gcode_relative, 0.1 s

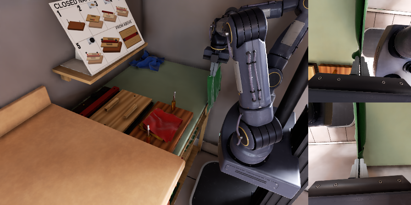R 289 -337 186, -2 -8 -100, 100 2 -3, 2. L 292 -119 188, -2 0 -100, -100 3 2, 2. Base. Camera 161 797 680, 35 -71 -61, -89 -45 1

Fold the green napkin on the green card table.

T1 G91 G1 X12.7 Y-0.4 Z-5.2 A0.3 B0.6 C0.4 S0.3
T2 G91 G1 X11.7 Y-0.1 Z-4.7 A0.0 B0.1 C-0.7 S0.0
